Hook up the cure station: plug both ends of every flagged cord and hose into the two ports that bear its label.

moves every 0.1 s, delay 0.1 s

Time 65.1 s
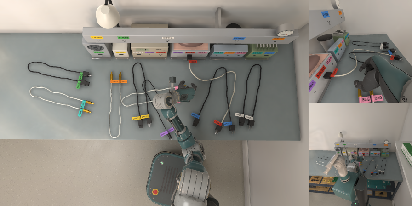C582 R545798312513577563598501479017t515524625i515569625m507543574r490540566l479539560e552800224

R511500498500502500500 B500500510
R510499498500502500500 B500500509
R509499499500502500500 B500500509
R508499499e506498502 B500500507
R507500499500501499500 B500500506
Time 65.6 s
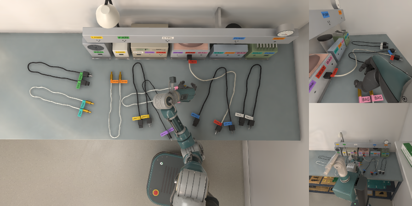C582 R545798312513577563598501480017t515524625i515569625m507543574r490540566l479539560e551800223

R505499499 B500500505
R504499499500501500500 B500500505
hold
R502500499 B500500502
hold
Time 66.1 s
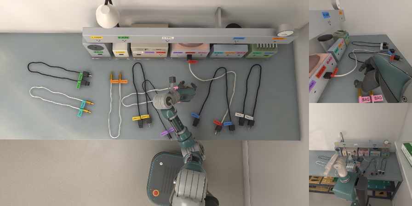C582 R545798312513577563598500480017t515524625i515569625m507543574r490540566l479539560e552800224

hold
hold
R497501497500505500500e485502501
R494503496500510500500e469504501
R491505495499514500500e459504503
R489506494499517500500e452501503
